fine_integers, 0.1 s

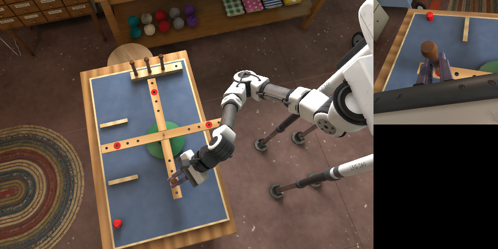R 781 63 131, 76 23 -60, 35 -93 9, 13. Base. Camera 756 177 1062, -7 -31 -95, -97 22 0
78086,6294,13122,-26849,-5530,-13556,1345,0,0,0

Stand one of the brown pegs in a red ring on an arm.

78093,6299,12433,-26955,-5574,-13414,0,2,0,0
